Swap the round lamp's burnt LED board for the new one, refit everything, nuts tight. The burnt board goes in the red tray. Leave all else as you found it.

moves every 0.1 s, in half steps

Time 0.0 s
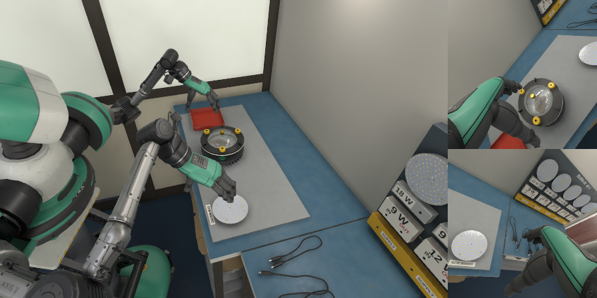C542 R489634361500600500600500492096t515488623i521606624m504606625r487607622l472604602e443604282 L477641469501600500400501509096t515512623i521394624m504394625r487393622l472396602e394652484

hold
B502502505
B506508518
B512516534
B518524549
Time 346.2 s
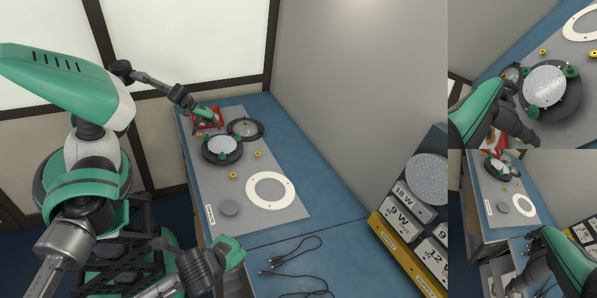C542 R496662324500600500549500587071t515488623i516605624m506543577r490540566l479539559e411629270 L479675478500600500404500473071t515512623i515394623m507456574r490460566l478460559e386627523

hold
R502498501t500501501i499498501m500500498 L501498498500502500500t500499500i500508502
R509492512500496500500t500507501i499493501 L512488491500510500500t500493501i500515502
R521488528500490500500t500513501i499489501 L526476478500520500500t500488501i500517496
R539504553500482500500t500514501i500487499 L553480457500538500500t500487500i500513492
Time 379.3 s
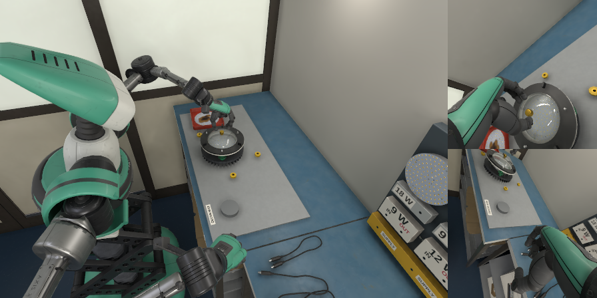C542 R497662324500600500549500587029t516516607i516578607m506543574r490540566l479539560e411628270 L496660466500600505405501468036t515479625i524428625m506428625r490459565l479460559e415620516

L527492409496504500500r500501501e573480459
L533506392496506500500e583488449
L534508386496506500500e584488440
L528518396496506500500
L522534418496504500500
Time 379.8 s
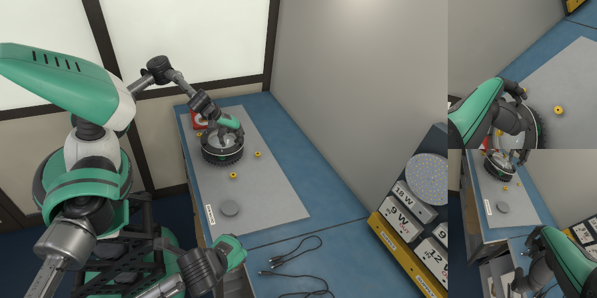C542 R497662324500600500549500587029t516516607i516578607m506543574r490540566l479539560e412628270 L505660437499600501404500473036t515479625i524428625m506428625r490460566l478460560e436616502

L515548446497502498500
L508560475
L502568492e509526496
L499570497e504524500
L498566499
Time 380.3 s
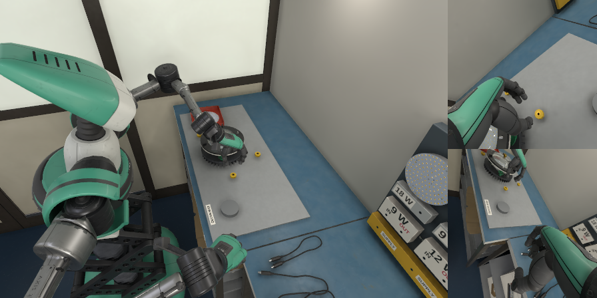C542 R497662324500600500549500587029t516516607i516578607m506543574r490540566l479539560e412628270 L507677429500600500404500473036t515479625i524428625m506428625r490460566l478460560e442623498

L499560502
L499544502
L500520500
hold
hold
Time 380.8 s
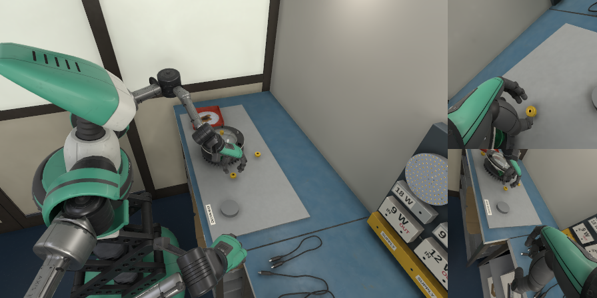C542 R497662324500600500549500587029t516516607i516578607m506543574r490540566l479539560e412628270 L507686429500600500404500473036t515479625i524428625m506428625r490460566l478460560e442627497

hold
L499514502
L500530504
L500536504
L499530502
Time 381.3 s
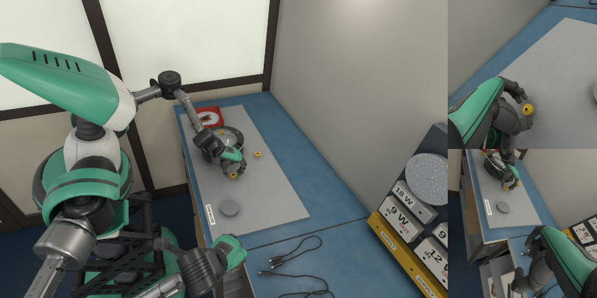C542 R497662324500600500549500587029t516516607i516578607m506543574r490540566l479539560e412628270 L507692430500600500404500473036t515479625i524428625m506428625r490460566l478460560e442630498

L498516499
hold
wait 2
Lt500494500i500505500m500505500
hold
Lt500495500i500505500m500505500
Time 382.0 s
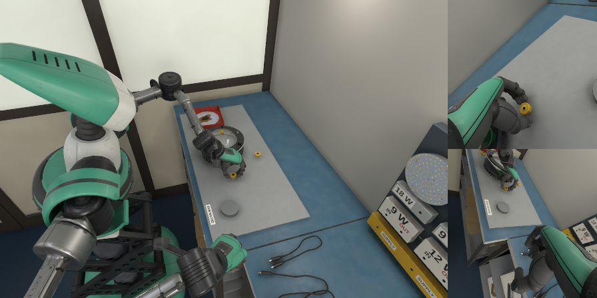C542 R497662324500600500549500587029t516516607i516578607m506543574r490540566l479539560e412628270 L507693430500600500404500473028t515474625i524432625m506431625r490460566l478460560e443631498

Lt500495500i500505500m500505500
Lt500495500i500505500m500505500
Lt500495500i500505500m500505500
Lt500497499i500501499m500501499
Lt501492497i499503499m500503498r500500499l501500499
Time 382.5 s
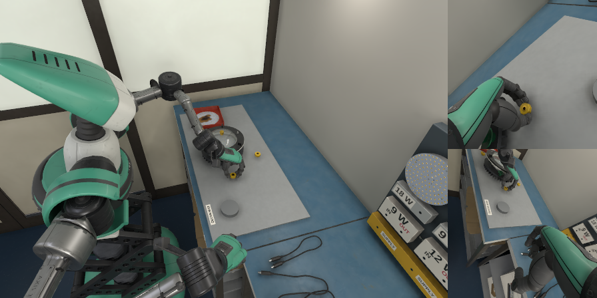C542 R497662324500600500549500587029t516516607i516578607m506543574r490540566l479539560e412628270 L507693430500600500404500473020t515472625i524436626m506436626r490460566l478460560e443631498

Lt501486495i499505498m500505497r500500497l501500497
L500500500t501485495i499507498m499507497
L500486500t501487496r500500497l500500497e499486502
L500464500r500500497l500500498e496476502
L500444500m500507498r500500497l500500498e495472504
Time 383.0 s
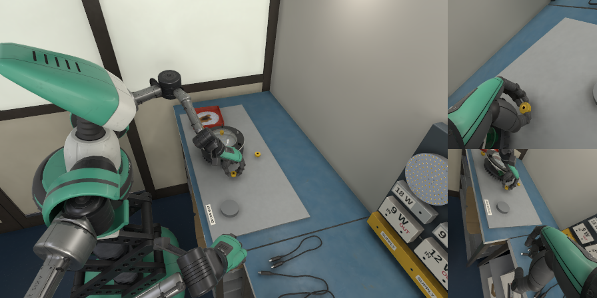C542 R497662324500600500549500587029t516516607i516578607m506543574r490540566l479539560e411628270 L507691430500600500404500474018t516469624i524436625m506436625r490460562l479460556e442629498

L500434500r500500497l501499498e495472504
L500432500e496474502
L502428501t500488497r500499497l500499498e495470501
L499428502e493466500
L498428503
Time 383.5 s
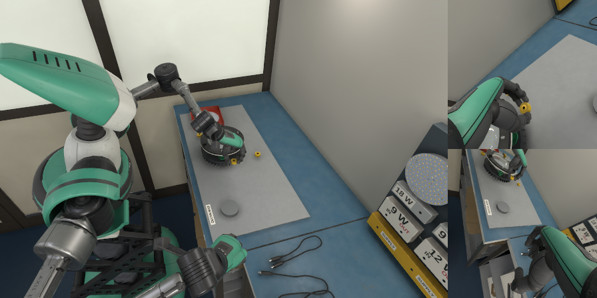C542 R497662324500600500549500587029t516516607i516578607m506543574r490540566l479539560e412628270 L507672430500600500404500474018t516469624i524436625m506436625r491459558l479459553e441621498

L495442509500488500500r499499499l500499498
L489464515500466500500
L484480523500444500500
L480490530500428500500r500499499e517484475
L475496534500420500500e515470470
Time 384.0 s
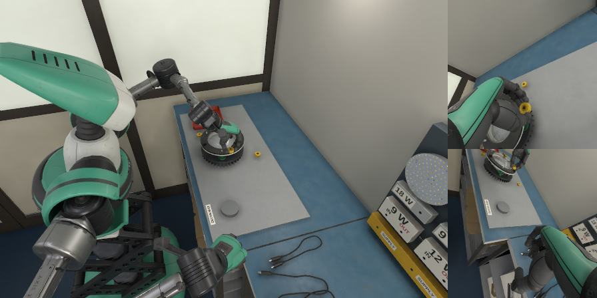C542 R497662324500600500549500587029t516516607i516578607m506543574r490540566l479539560e412628270 L504662435500600499420500440018t516469624i524436625m506436625r490458557l478458551e442616495

L475498539502416501500e510444464
L475500539502414501500e501428459
L475500539502414501500e497428457
L476502537502418501500e495436458
L480504530500424500500e496444456
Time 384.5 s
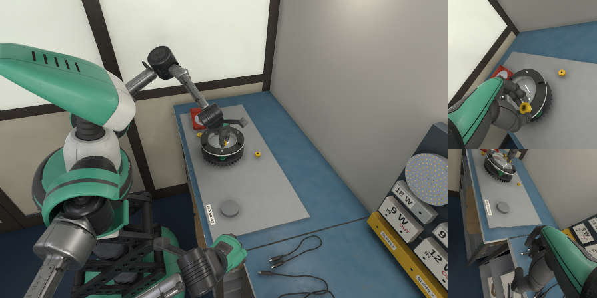C542 R497662324500600500549500587029t516516607i516578607m506543574r490540566l479539560e412628270 L497663444500600500485500401018t516469624i524436625m506436625r490458556l478458551e443599485

L487516522500442500500e496458463
L491534516502470501500e500478477
L494536510e502494489
L497518505500500500500e499496497
hold
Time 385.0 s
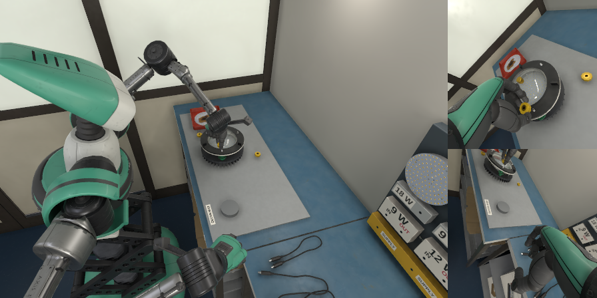C542 R497662324500600500549500587029t516516607i516578607m506543574r490540566l479539560e412628270 L495669448500600500512500401018t516469624i524436625m506436625r490458556l478458551e442594480

hold
hold
L500502500t499487496i498507498r500499499
L503506499
L505508499
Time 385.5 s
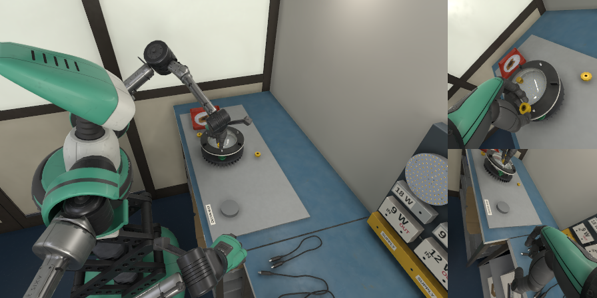C542 R497662324500600500549500587029t516516607i516578607m506543574r490540566l479539560e411628270 L495670448500600500511500401018t515469624i524436625m506436625r490457556l478458551e442594480

L505506499
L503506499
L502508501
L502510501
L500510500
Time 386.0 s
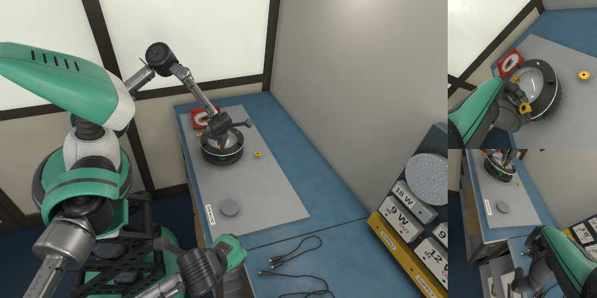C542 R497662324500600500549500587029t516516607i516578607m506543574r490540566l479539560e411628270 L496672448500600500511500401018t515469624i523436625m506436625r490457556l478458551e444595479

L500508500
L500508500
L500506500
hold
hold
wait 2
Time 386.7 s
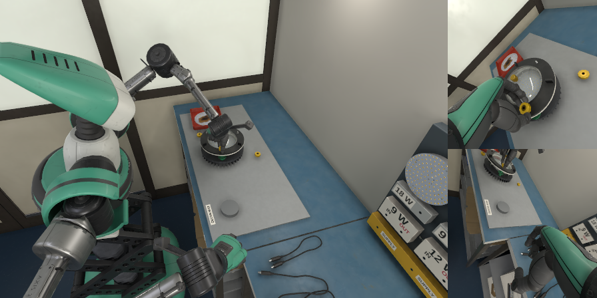C542 R497662324500600500549500587029t516516607i516578607m506543574r490540566l479539560e411628270 L496674448500600500512500401018t515469624i523436625m506436625r490457556l478458551e444596479

L497502498500548500500
L495502497500598500500e459482546
L494502499499616502500
L494502499499618502500e432492576
L493502500499620502500
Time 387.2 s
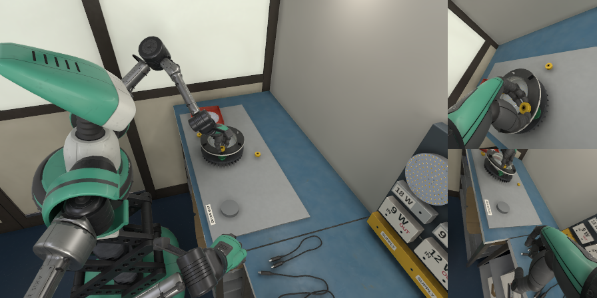C542 R497662324500600500549500587029t516516607i516578607m506543574r490540566l479539560e412628270 L496674448500600500447500415018t515469624i523436625m506436625r490457556l478458551e433593492

L493502500499620502500t499489497i499508498e417524591
L494502503499614502500
L494504503497610501500e423538569
L494504503497600501500
L495504504498588499500
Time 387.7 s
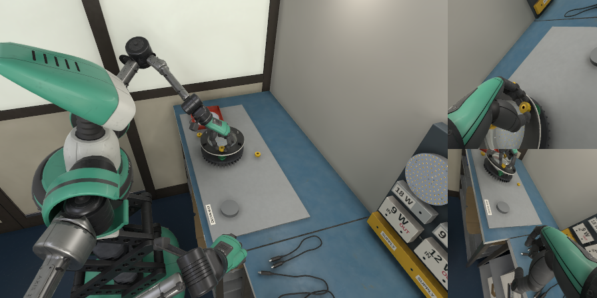C542 R497662324500600500549500587029t516516607i516578607m506543574r490540566l479539560e411628270 L495674448500600500400500504018t515468624i524436625m506435625r490457556l478458551e414601511

L496504502500580500500e476554533
L496504502499578502500e493570528
L497504505498580503500m501509496e504570521
L497504505499580502500
L497504505499586502500
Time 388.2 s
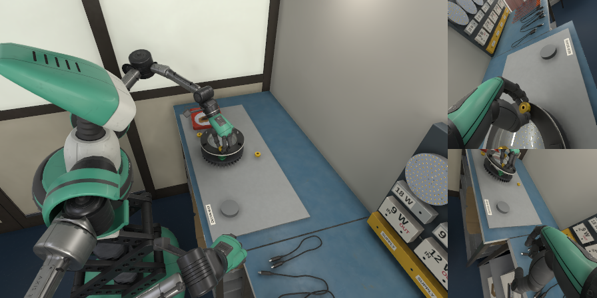C542 R497662324500600500549500587029t516516607i516578607m506543574r490540566l479539560e412628270 L495674449501600501435500576018t514469624i524436625m507435625r490457556l478458551e413616516

L500504504499594502500
L500504504498602503500e568522470
L501504505499610502500
L502504504499618502500
L503504502501620503500e592512429
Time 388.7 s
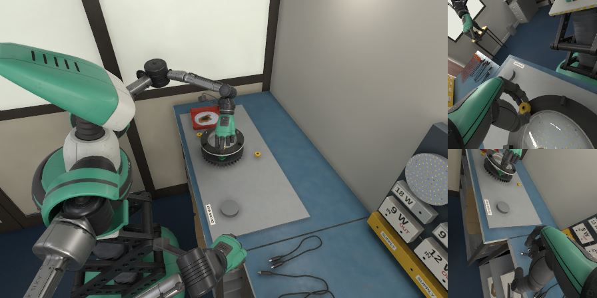C542 R497662324500600500549500587029t516516607i516578607m506543574r490540566l479539560e411628270 L496674449501600500514500599017t515468624i524436625m507435625r490457556l478458551e431623508

L504502500501620503500
L501500498501618503500t501489497m499508498e575498419
L501498498501596503500
L501498498501552503500
hold
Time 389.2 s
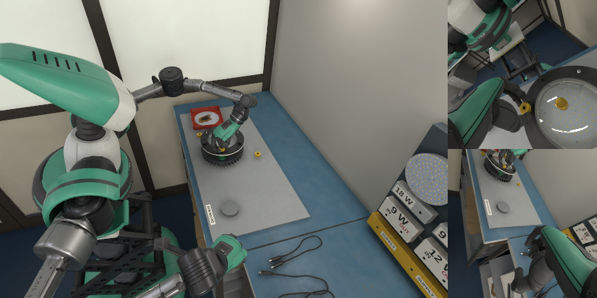C542 R497662324500600500549500587029t516516607i516578607m506543574r490540566l479539560e412628270 L496674449500600500591500542018t515470624i524437625m506437625r490457555l478458551e447623491

hold
hold
L500498500
L500496500
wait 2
L500500500t500491497i499506498m500505498
L500502500501492498500t500497499i500502499m500502499
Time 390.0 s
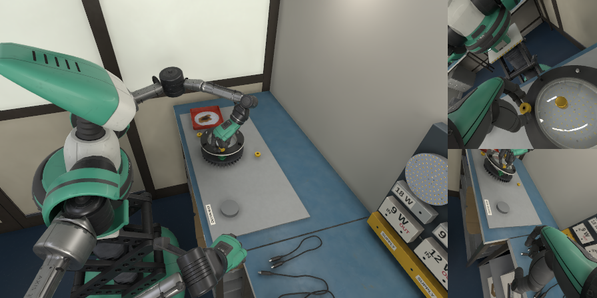C542 R497662324500600500549500587029t516516607i516578607m506543574r490540566l479539560e412628270 L496674449500600500591501542018t515470624i524437625m506437625r490457556l478458551e447623491

L500498500501450498500t500501500i500499500m500499500e475494532
L500492500501406498500t500501500i500499500m500499500
L500492500498386499500t500502500i499498500m500498500e431496575
L497494501498382499500t500502500i499498500m500498500e419492575
L497496501498380499500t500504500i500496500m500496500r500501501l500501501
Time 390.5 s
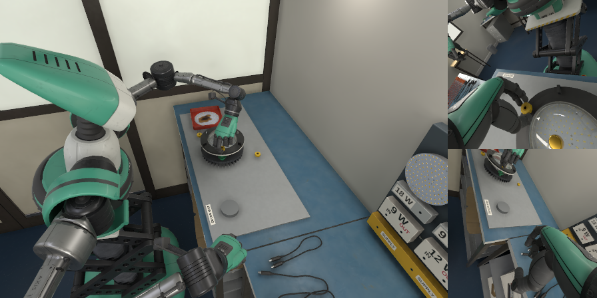C542 R497662324500600500549500587029t516516607i516578607m506543574r490540566l479539560e412628270 L496673449500600501544499590023t515472624i524434625m506434625r490457555l478458551e434621505

L498496499499380497500t500504500r500501502e410484559
L498500499498388499500r500501505l501502505
L500500500498396499500i500499500r500501504l500501504
Re500502500 L500500500499406497500r500501507l501502504e448460514
L500498500501414498500l501502503
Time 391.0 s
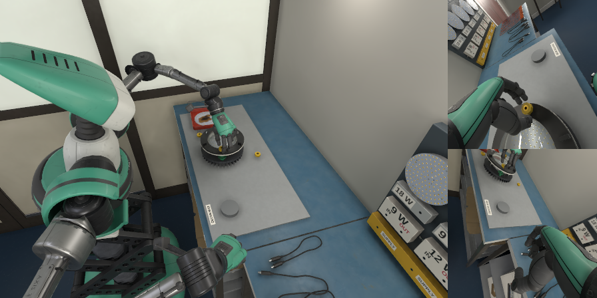C542 R497662324500600500549500587029t516516607i516578607m506543574r490540566l479539560e412628270 L496672449500600500439500579030t515476624i524430625m506431625r490459561l478460556e415615515

L498496499500418500500r500501504l501501503
L499498497500420500500r500500502
L499500497501418498500e509498496
L500500500501416498500l500499501e523524500
L502498501501408498500
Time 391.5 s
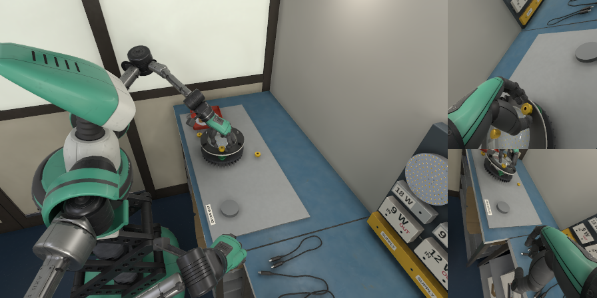C542 R497662324500600500549500587029t516516607i516578607m506543574r490540566l479539560e412628270 L496672449500600500401500516031t515476624i524430625m506431625r490460566l479461559e414611515

L503496499500396500500
L501498498500386500500
L501498498501380498500e589472427
L501498498503380499500e587468414
L500498500502380501500
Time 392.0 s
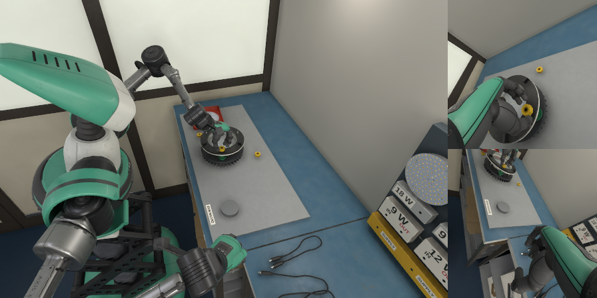C542 R497662324500600500549500587029t516516607i516578607m506543574r490540566l479539560e412628270 L496672449501600499428500430031t515476624i524430625m506431625r490460566l479461559e434605499

L498500499502380501500e565474408
L498506499501380503500e550460402
L500504500501380503500e538464407
L498504499500380500500e532492433
L498504499500412500500
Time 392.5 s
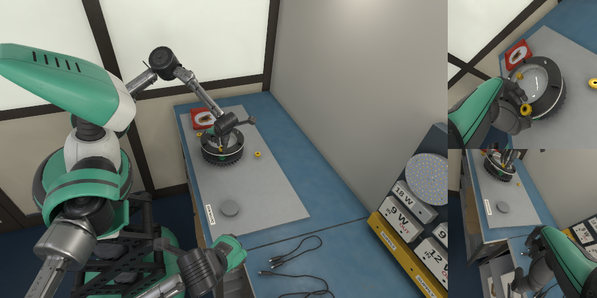C542 R497662324500600500549500587029t516516607i516578607m506543574r490540566l479539560e412628270 L496673448501600500541500409030t515476624i524432625m506431625r490460566l479461559e447599477

L499502502499460502500
L499502502499490502500i500497500
Li500496501
Li500497501m500501500
L500500500500502500500t500496500i500502501m500505500
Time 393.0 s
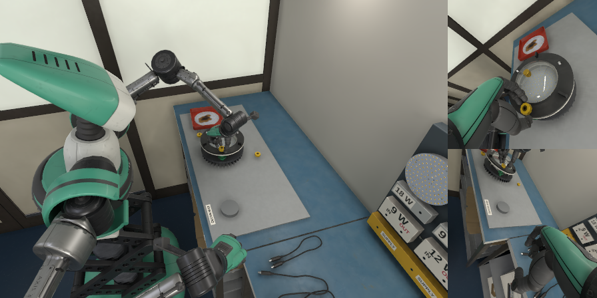C542 R497662324500600500549500587029t516516607i516578607m506543574r490540566l479539560e412628270 L496673448500600500557500418030t515476624i523432625m506431625r490460566l479461559e448601476

L500500500500504500500i500504500
L500500500500504500500t500496500i501505500m500505500
L500500500500506500500t500496500i500505500m500505500
L499500497500534500500t500496500i500503500m501500500
L500500496500578500500t500498499m500502499e478474517
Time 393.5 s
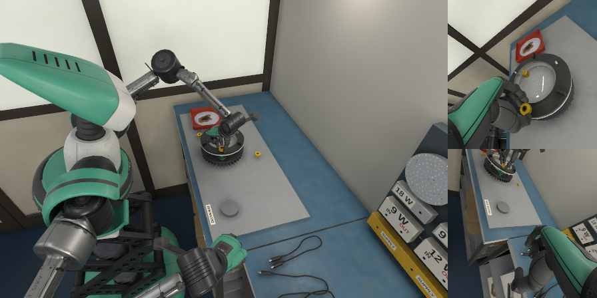C542 R497662324500600500549500587029t516516607i516578607m506543574r490540566l479539560e412628270 L496673448500600500547500412020t515472624i524436626m506436626r490460566l479461559e448600477

L499500495499608502500t500494498i499504498m500504498r500500499l500500499
L497500498499618502500t501489497i499507498m499508497r500500497l500500497
L497500498498620499500t501488497i499508498m500509497l501500497e445480563
L497500498498620499500i499509498r500500497
L494500499499620502500r500500497l501499498e427502582
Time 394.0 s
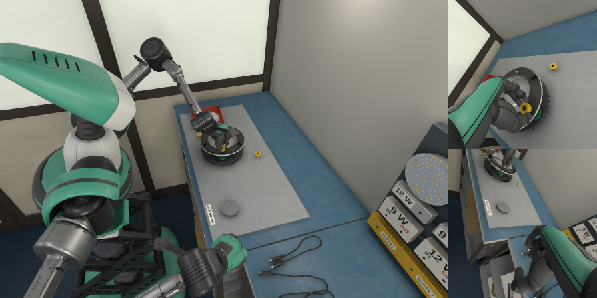C542 R497662324500600500549500587029t516516607i516578607m506543574r490540566l479539560e412628270 L496673448500600500455500410018t516470624i524437626m506436625r490460563l479461556e435594491

L493500500499618502500l500500498
L493500500500616500500r500500497l500500498e417530583
L493502500500612500500t500489497l500500498
L495502501499604502500i498508497r499500497l500499498
L495502501497592501500e449534540
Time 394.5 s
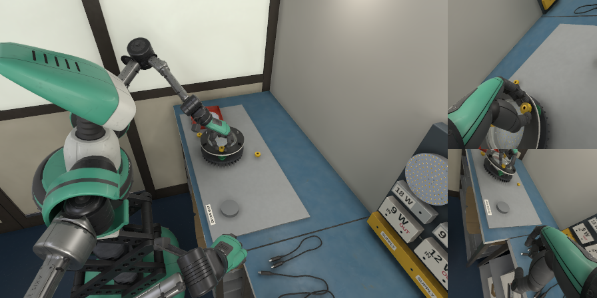C542 R497662324500600500549500587029t516516607i516578607m506543574r490540566l479539560e411628270 L495673448500600501400500505018t516469624i524436626m507436626r490460559l479460553e415602510

L496502502497584501500
L496502502499580502500m499509496r500499499l500499499e485552526
L496502502499580502500
L497502505497580501500
L497502505497582501500r500499499l500499499
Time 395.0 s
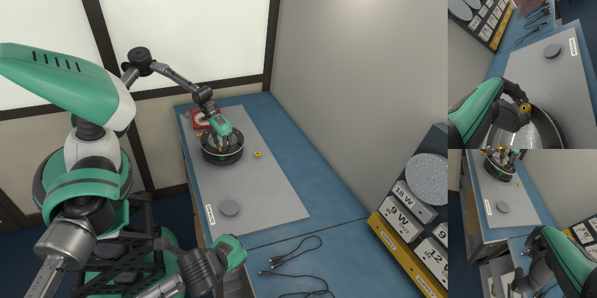C542 R497662324500600500549500587029t516516607i516578607m506543574r490540566l479539560e411628270 L495673449500600501430500572018t515469624i524437625m506436625r490459557l478459552e413613516

L500502504499590502500
L500502504499598502500
L502502504498608503500r500498499e574524464
L502502504498616503500
L503500502499618502500e591512435
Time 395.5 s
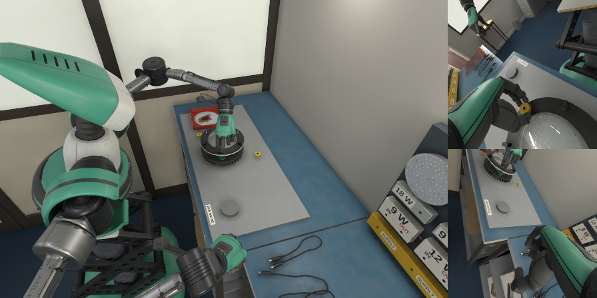C542 R497662324500600500549500587029t516516607i516578607m506543574r490540566l479539560e411628270 L496673449501600500517500599018t516469624i524436625m506436625r490457556l478458551e429621509

L503500502499618502500
L503500499501620503500e581500417
L501500498501612503500
L501498498502570501500
L501498498502526501500
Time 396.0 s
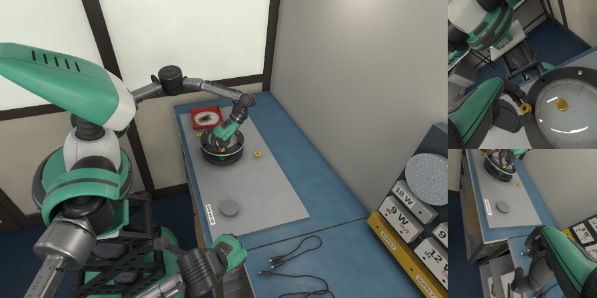C542 R497662324500600500549500587029t516516607i516578607m506543574r490540566l479539560e412628270 L496673449500600500590500544018t516470624i524437625m506437625r490457556l478458551e446622492

hold
hold
L500498500t499493498i499505499m500505499
L500494500500492500500t500498500i500502500m500502500
L500492500500450500500t500501500i500499500m500499500e478496529
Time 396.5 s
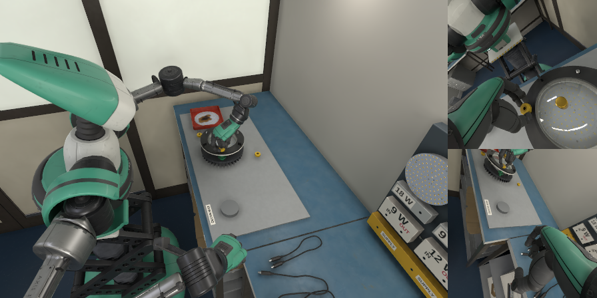C542 R497662324500600500549500587029t516516607i516578607m506543574r490540566l479539560e412628270 L496673449500600500591500542019t516470624i524436625m506436625r490457556l478458551e447622491

L500492500500406500500t500501500m500499499e452494558
L498492499498384499500t500502499i500498499m500498499e431494575
L497494501499380497500t500503500i500498500m500498500e418494577
L497498501500380500500t500503500i500496500m500496500
L500500500498382499500t500503500r500502504l500502503e410484559
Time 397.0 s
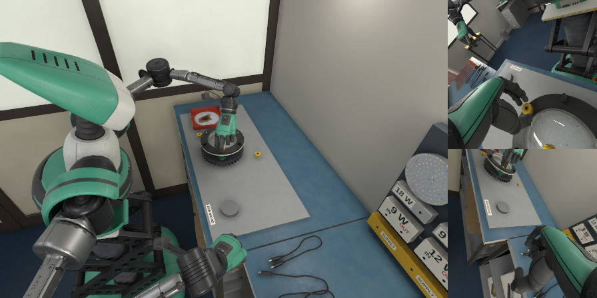C542 R497662324500600500549500587029t516516607i516578607m506543574r490540566l479539560e411628270 L496672449500600501512499599026t516474624i524433625m506433625r490457556l478458551e429620509

L500500500498388499500t499502500i500497500l501503505
L498498499499394497500m500499500r500502507l500501503
L498498499499404497500r500501504l501501505e446458513
L498498499499414497500r500500504
L500498500498418499500r500500502l501501504
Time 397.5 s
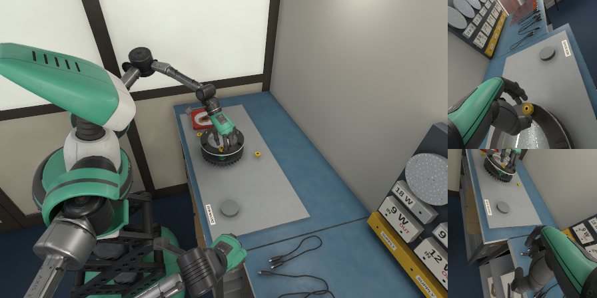C542 R497662324500600500549500587029t516516607i516578607m506543574r490540566l479539560e412628270 L496672449500600500427500569030t515476624i524430625m506431625r490459563l479461557e413611515

L499498497500420500500r500500502e492468493
L499500497500420500500r500500502e510496494
L501500498501416498500e524518498
L502500501501406498500r500501501
L503496499501394498500
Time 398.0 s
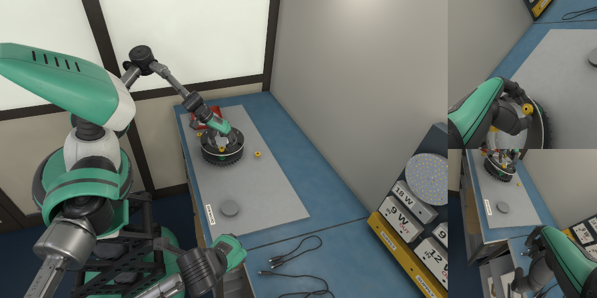C542 R497662324500600500549500587029t516516607i516578607m506543574r490540566l479539560e412628270 L496672449500600500400500498030t515476624i524430625m506431625r490459566l479461559e417609513

L501498498500386500500
L501498498502382501500
L500498500502380501500e585468413
L500498500503380499500
L500500500502380501500e565482413
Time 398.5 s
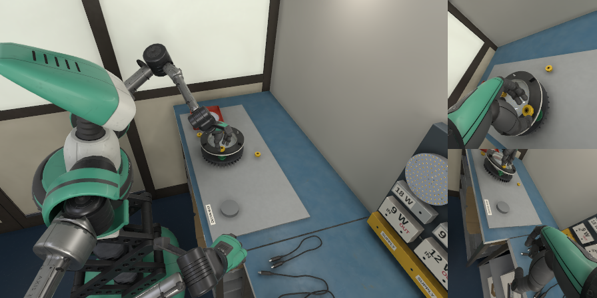C542 R497662324500600500549500587029t516516607i516578607m506543574r490540566l479539560e412628270 L496671449501600499455500411030t515476624i524430625m506431625r490460566l479461559e437603494

L498506499501380503500e553472406
L498506499502380501500e542472409
L499506497502380501500e531484423
L499504497500412500500
L500502500500460500500
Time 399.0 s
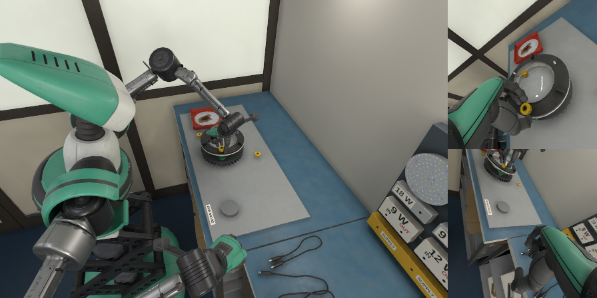C542 R497662324500600500549500587029t516516607i516578607m506543574r490540566l479539560e412628270 L496673448501600500549500413029t515476624i524432625m506431625r490460566l479461559e448598474

hold
Li500497501
Lt500501500i500497501
Lt500496500i500503500m501504500
L499502502499504502500i500504500
